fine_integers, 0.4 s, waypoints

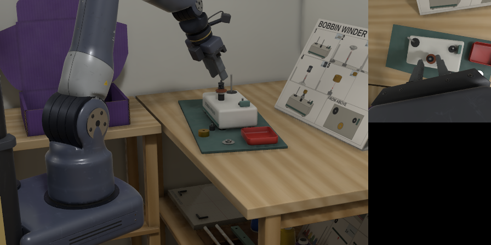R 588 122 945, 47 -3 -88, -8 -100 -1, 33. Base. Camera -562 -1095 1337, 61 73 -30, 76 -65 -2
58824,12172,94548,30323,-1279,7640,3289,0,0,0

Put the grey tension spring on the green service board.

59622,12008,92349,30320,-1285,7649,3289,-14,7,0
